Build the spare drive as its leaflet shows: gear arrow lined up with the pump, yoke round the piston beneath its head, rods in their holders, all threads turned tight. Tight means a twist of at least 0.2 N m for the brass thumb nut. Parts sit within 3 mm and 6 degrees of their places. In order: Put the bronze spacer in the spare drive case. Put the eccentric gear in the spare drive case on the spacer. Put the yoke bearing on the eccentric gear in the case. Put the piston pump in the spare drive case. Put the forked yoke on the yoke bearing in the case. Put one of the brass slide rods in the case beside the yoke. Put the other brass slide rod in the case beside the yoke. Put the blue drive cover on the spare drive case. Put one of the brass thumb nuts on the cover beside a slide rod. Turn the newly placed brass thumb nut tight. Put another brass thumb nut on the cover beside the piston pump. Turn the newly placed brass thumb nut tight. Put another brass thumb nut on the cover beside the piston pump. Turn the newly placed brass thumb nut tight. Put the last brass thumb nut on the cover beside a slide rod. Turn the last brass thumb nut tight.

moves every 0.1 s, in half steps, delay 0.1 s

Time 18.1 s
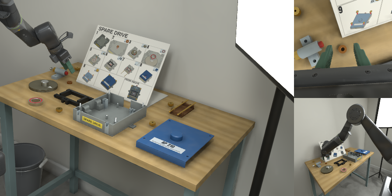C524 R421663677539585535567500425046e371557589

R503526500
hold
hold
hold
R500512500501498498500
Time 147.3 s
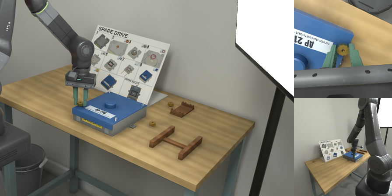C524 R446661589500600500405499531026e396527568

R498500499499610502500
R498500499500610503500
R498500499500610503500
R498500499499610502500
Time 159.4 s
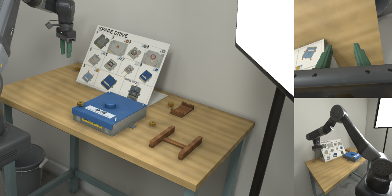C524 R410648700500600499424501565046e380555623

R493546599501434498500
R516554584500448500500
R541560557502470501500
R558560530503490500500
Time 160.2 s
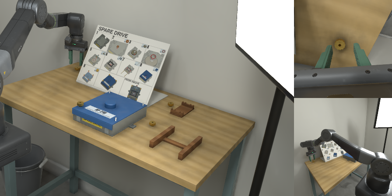C524 R420669725500600500403501523046e387585642

hold
hold
hold
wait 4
R502508494
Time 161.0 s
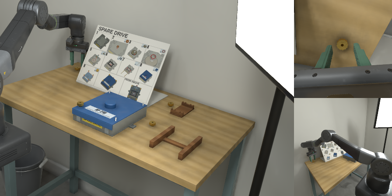C524 R421670725501600500403501524046e387584642

R502516491500498503500
R501520493
R501516496
R500510497
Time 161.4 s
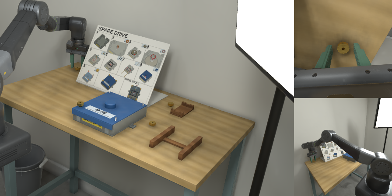C524 R421674724499600500403499523046e388585642

hold
hold
R501498498500500500460
R501498498500500500460
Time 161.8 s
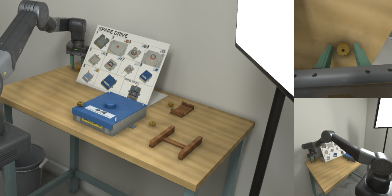C524 R421674724499600500403500523046e388586642

R500498497500500500460
R500496497500500500464
hold
hold
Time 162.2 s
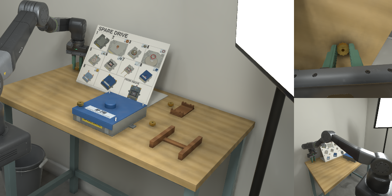C524 R421674724500600500403500523025e388586642

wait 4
R484482492501502498500
R464462483
R445438472501498498500
R438428459500492500500
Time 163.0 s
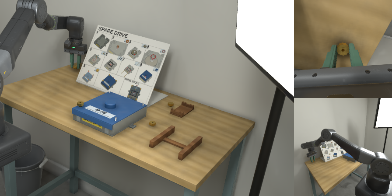C524 R415669722500600500403500523025e383576639

R461434425500474500500
R493450396499456502500
R517462379499448502500
R526472376500446500500
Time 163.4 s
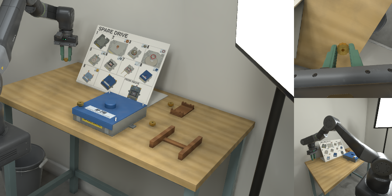C524 R409656704500600501400500500025e381555623

R528474375498444499500
R530474377498444499500
R532476378498442499500
R539478379498440499500
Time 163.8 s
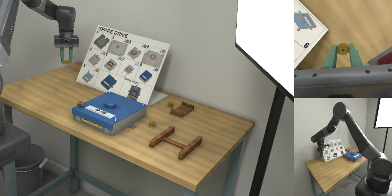C524 R416651677500600501409501458025e382540605

R549478382497436500500
R561480389497432500500
R576486399498428499500
R588488410498424499500
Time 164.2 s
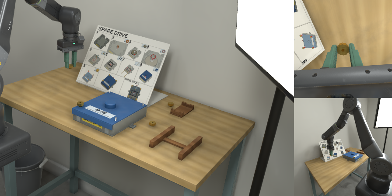C524 R427647653500600500440500420025e387532590

R601492423498422499500
R609496435498422499500
R616498443500424497500
R616502448500424497500
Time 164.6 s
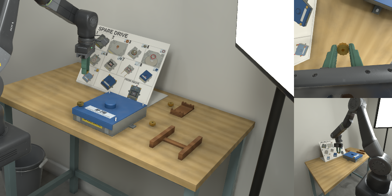C524 R450646637500600500495500400025e397533585

R607516453498430499500
R592532462500440500500
R556544476501462498500
R520544491500486497500
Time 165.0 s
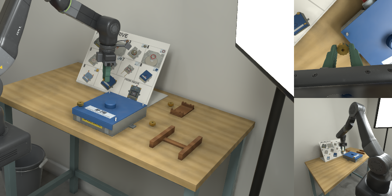C524 R471651628500600500542501409025e409538587

R501526498
R497508500500500500500
hold
hold
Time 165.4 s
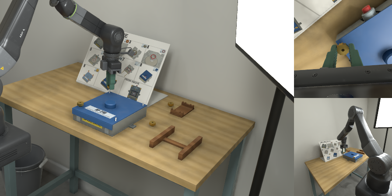C524 R472656627500600500545500411025e411539588

hold
hold
hold
R497498500
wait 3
R497502500
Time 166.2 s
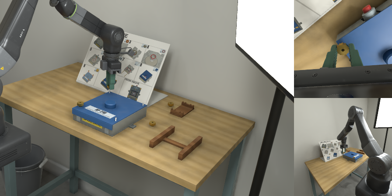C524 R472656627500600500545500411025e411539589

R496504499
R496506499498500499500
R497508500
R498508499
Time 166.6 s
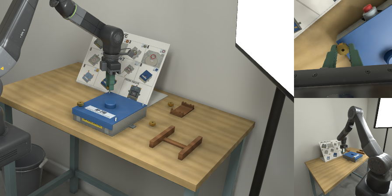C524 R472658628501600500545499411025e411540589

R498508499
R498508499
R498508499
R498506499
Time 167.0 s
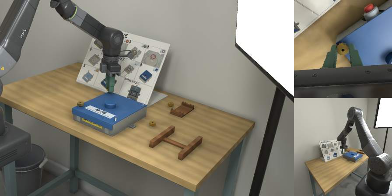C524 R472659627501600499545499411025e412541590

hold
hold
R500500500500546500500
R500500500500592500500
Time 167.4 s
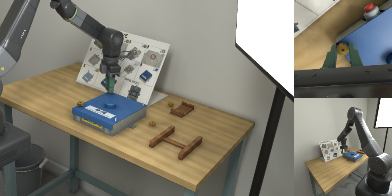C524 R472660627500600499532499405025e412541590

R500500500501610498500
R500500500501612498500
R500500500501610498500
R500500500501610498500
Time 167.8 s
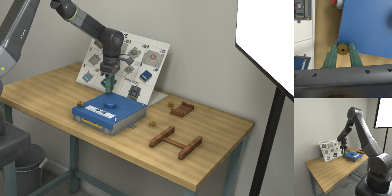C524 R472660627500600499452499412025e412541590

R500500500501610498500
R500500500501610498500
R498500499501610498500
R498500499501610498500
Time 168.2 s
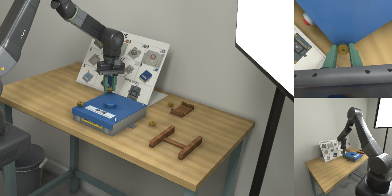C524 R472660628500600499403500477025e412541590

R498500499501610498500
R498500499501610498500
R498500499501610498500
R498500499501612498500
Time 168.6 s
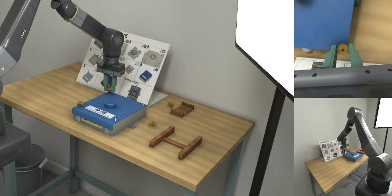C524 R472660628500600500418500557025e412541590

R498500499501612498500
R498500499501610498500
R497500500500610500500
R497500500500610500500
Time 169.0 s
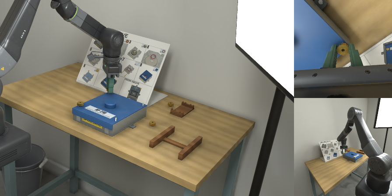C524 R472660627500600500488500599025e412541590

R497500500501610498500
R497500500501610498500
R497500500500610500500
R497500500500610500500
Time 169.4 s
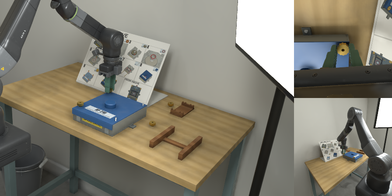C524 R472660627500600499566500575025e412541590

R497500500501610498500
R497500500501610498500
R499500502501610498500
R499500502501602498500
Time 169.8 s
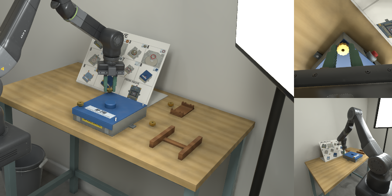C524 R472660627500600499600500502025e412541590

R499500502501564498500
hold
hold
hold
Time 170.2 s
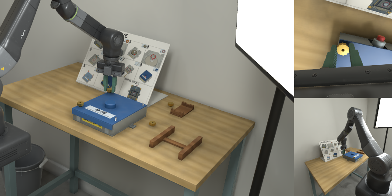C524 R472660627500600499596500473025e412541590

R498498499500500500500
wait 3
R497498500500500500510
R497498500500500500509
hold
hold
R498500499501482498500
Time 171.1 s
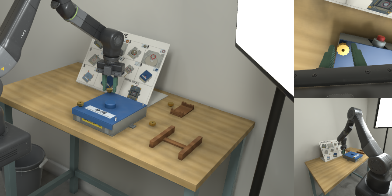C524 R472660628500600499596500473035e412541590

R498500499501444498500
R498500499500412500500
R500500500500398500500
R500500500500398500500
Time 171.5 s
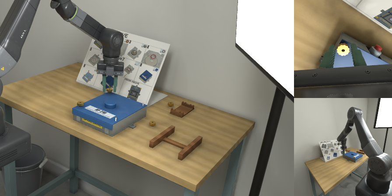C524 R472660628500600500598500521034e412541590

R498498499500398500500
R497498497498398499500
R498498499498398499500
R497498500499398502500
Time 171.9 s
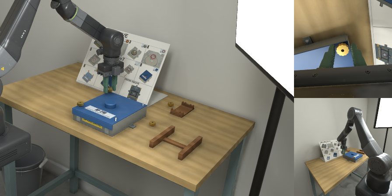C524 R472660628501600500555500584034e412541590

R498500499499398502500
R498500499500398500500
R498498499500398500500
R498498499500398500500
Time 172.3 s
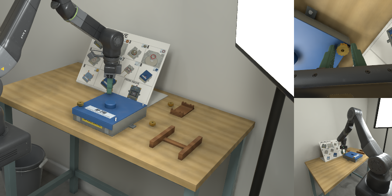C524 R472660628500600500480500598034e412541590

R498498499500398500500
R498498499500396500500
R498498499500396500500
R498498499498398499500
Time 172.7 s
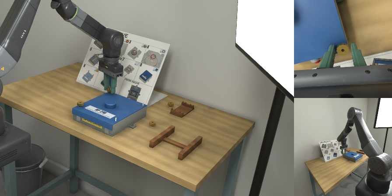C524 R472660628500600500417500555034e412541590

R498498499498398499500
R497500500500398500500
R498500499500398500500
R498498499500398500500
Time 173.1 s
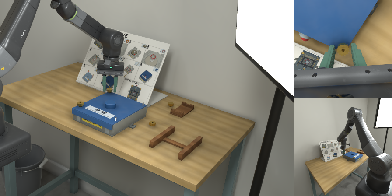C524 R472660628500600500402500481034e412541590

R498498499500398500500
R498498499500398500500
R498498499498398499500
R497498500498398499500
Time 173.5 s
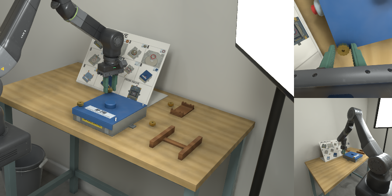C524 R472660628500600500444500417034e412541590

R497498500500398500500
R498500499500398500500
R498500499500398500500
R498498499500414500500
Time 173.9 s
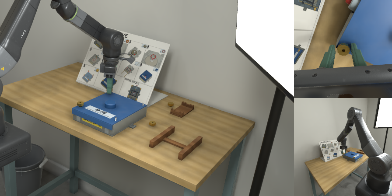C524 R472660628501600500518500402034e412541591

R498498499500454500500
R498498499500486500500
hold
R498498499500502500466
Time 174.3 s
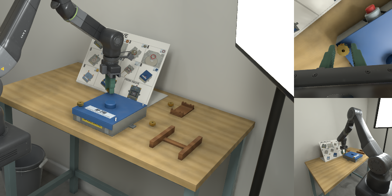C524 R472660628500600500547499412034e412541590

hold
R498498499500500500500
hold
hold
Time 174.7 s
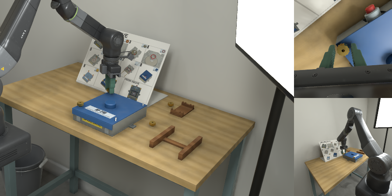C524 R472660627500600499547499411027e412541590

hold
R497500500500518500500
R497500500500560500500
R497500500501596498500
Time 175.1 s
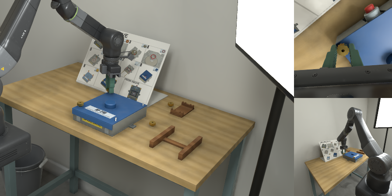C524 R472660627500600499536499407026e412541591

R497500500501608498500
R497500500500610500500
R497500500500610500500
R497500500501612498500
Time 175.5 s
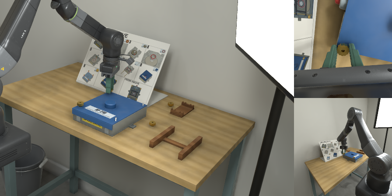C524 R472660627500600499457499410026e412541591

R497500500501612498500
R497500500501610498500
R499500502501610498500
R499500502501610498500
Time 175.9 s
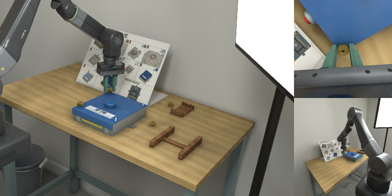C524 R472660627500600499404500471026e412541591

R499500502501612498500
R499500502501612498500
R499500502501610498500
R499500502501610498500
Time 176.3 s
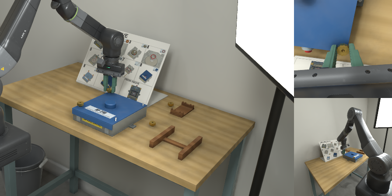C524 R472660627500600499415500552026e412541591

R499500502501612498500
R499500502500612497500
R500500500500610497500
R500500500501610498500
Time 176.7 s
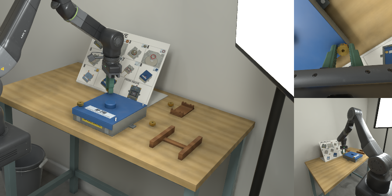C524 R472660627500600499482501598026e412541591

R500500500501610498500
R500500500501610498500
R500500500501610498500
R500500500501610498500
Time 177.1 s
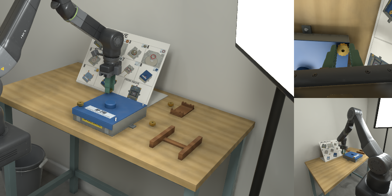C524 R472660628500600499561500579026e412541591

R500500500501610498500
R498500499501610498500
R498500499500610497500
R498500499500594497500
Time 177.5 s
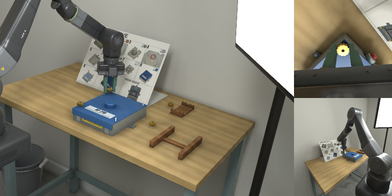C524 R472660628500600500600500508026e412541591

R498500499501550498500
R498500499501514498500
hold
hold
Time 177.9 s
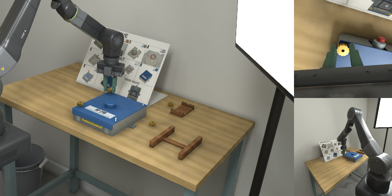C524 R472661628500600500597500475026e412541591

R498500499500500500510
R498500499500500500508
hold
hold
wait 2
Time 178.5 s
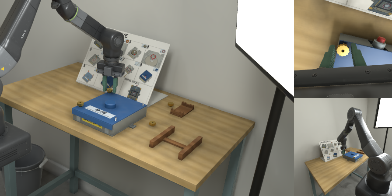C524 R472661628500600500597500475034e412541591

R498498499500482500500
R498498499500440500500
R498498499500404500500
R498498499500392500500
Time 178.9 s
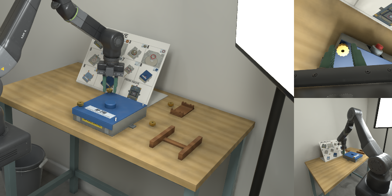C524 R472661628500600500599500516034e412541591

R497498500500390500500
R497498500500390500500
R498498499500390500500
R498498499500390500500
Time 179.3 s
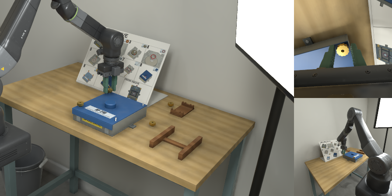C524 R472661628500600500554500584034e412541591

R498498499500390500500
R498498499500390500500
R498498499500390500500
R498498499500392500500
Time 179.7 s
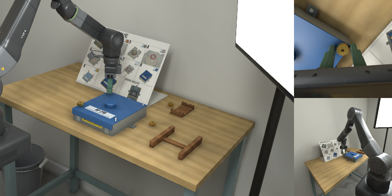C524 R472660628500600500474500597034e412541590

R498498499500392500500
R498500499498390499500
R498500499498390499500
R497498500500390500500
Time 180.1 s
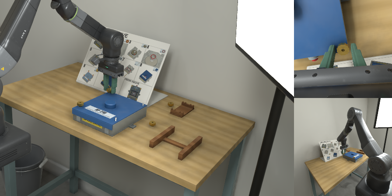C524 R472661628501600500411501546034e412541591

R498498499500390500500
R498498499500390500500
R498498499499390502500
R498498499498390499500
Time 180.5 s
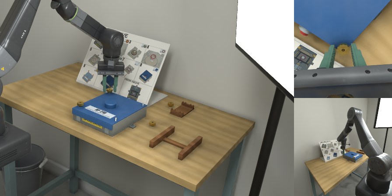C524 R472660628500600500407500464034e412541591

R498498499500390500500
R496498499500390500500
R498498499500390500500
R498498499500390500500
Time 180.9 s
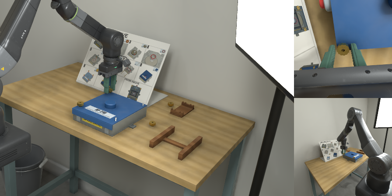C524 R472660628500600500464500407034e412541590

R498498499500390500500
R498498499500390500500
R498498499500408500500
R498500499500452500500
